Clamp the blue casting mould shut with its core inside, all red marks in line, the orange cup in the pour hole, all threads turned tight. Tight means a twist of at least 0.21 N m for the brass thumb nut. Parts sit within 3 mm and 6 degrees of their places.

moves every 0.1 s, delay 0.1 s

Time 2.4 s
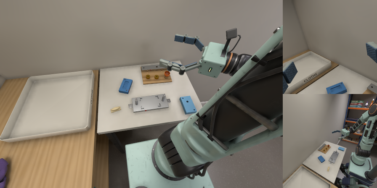C557 R524572341412508547547495588138e541502269

hold
R500498500
R500493500e500493500
R500486500e501485500
R500479500e500479500
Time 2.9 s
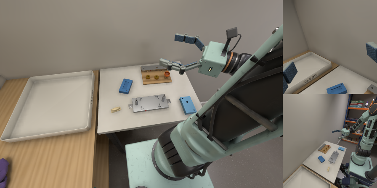C557 R524572341412507547547495588138e541502269

R500474500e496478499
R500475500e496478499
R500479500e499479500
R500481500e501480500
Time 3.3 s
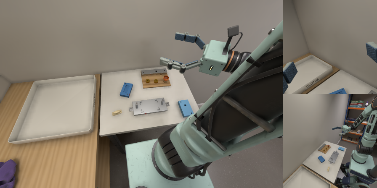C557 R524571341412508547547495588138e540501268

R500480500e501480500
R500479500e500480500
R500480500e501479500
R500479500e501479500
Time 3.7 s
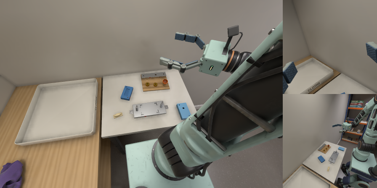C557 R524570341412508547547495588138e540501268

R500480500e501479500
R500481500e501480501
R500484500e504480502
R500490500e506485502
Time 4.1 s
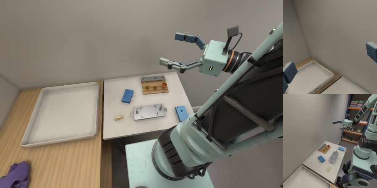C557 R524571341412508547547495588138e541501268

Re504494501
hold
hold
hold
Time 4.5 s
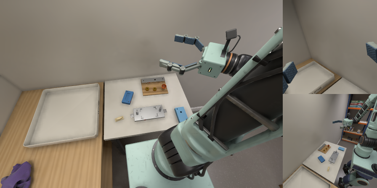C557 R524572341412508547547495588138e542502269

hold
B497500500
R500500500 B485501500
B469501500
B455501500
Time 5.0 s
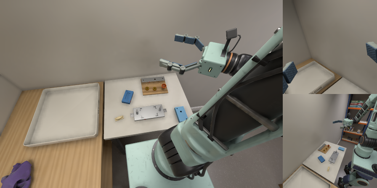C557 R524573341412508547546495588138e542502265

B449502500
B451502500
B461501500
B476501500
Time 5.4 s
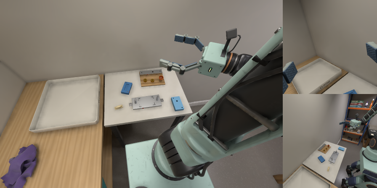C557 R524572341412507547547495588138e542502267

hold
hold
hold
hold
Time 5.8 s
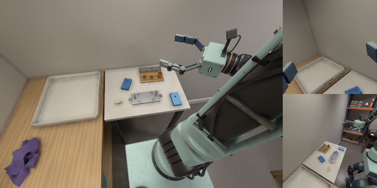C557 R524572341412508547547495588138e542502268

hold
hold
hold
R500501500
R499502500499499499500
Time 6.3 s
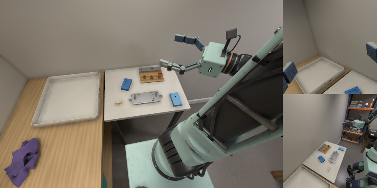C557 R524572341412508547547495588138e542502269

R497505499498498499500
R494508499497497498500
R493512499496496497500
R492515498496495496500
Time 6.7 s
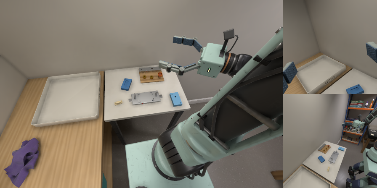C557 R523574341411510544544496590138e542502269

R491518497495494495500
R489521496494493493500
R489523496493492492500e500501509
R488526494493490491500e500502512
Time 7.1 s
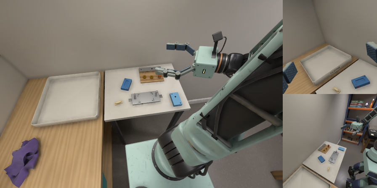C557 R518583340408521533534501594138e544502272

R488529494492490490500e500502512
R490532493492490489500e500502512
R491534491493489488500e500503513
R492536491493487486500e498503514
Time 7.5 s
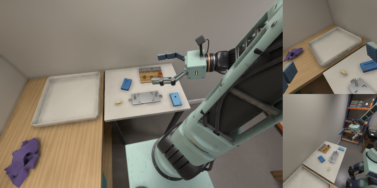C557 R513596337409538516520508598138e545504278

R494537491494487484500e496502515
R496538491495487483500e494502515
R498538492496486483500e493503517
R501538494497485482500e490504517
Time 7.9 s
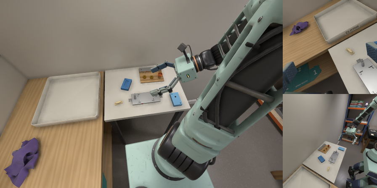C557 R511611333417555497505513599138e544505284

R503538496498485481500e488504517
R505537499500484480500e485504517
R507535502502484480500e483504517
R508533506504483480500e480504516
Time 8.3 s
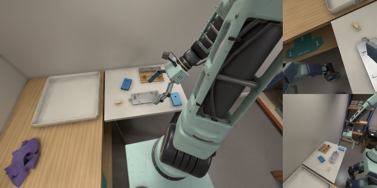C557 R512629331441577476483517597138e537507295

R508531511505483481500e478505515
R506528516507483481500e476505513
R505525520509482482500e474505511
R502521523510482483500e472505509
